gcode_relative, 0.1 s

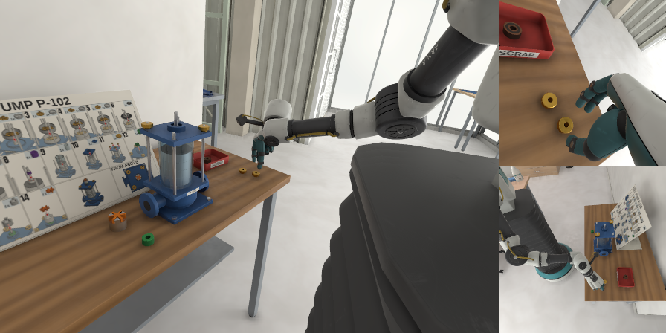R 336 -655 56, 0 1 -100, 37 -93 0, 42, tips 15 18 124, 24 75 126, 6 76 125, -10 40 66, -21 39 60. Base. Camera 211 210 435, 16 -90 -42, -97 -22 10

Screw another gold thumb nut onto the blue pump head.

G91 G1 X-0.2 Y0.0 Z-7.0
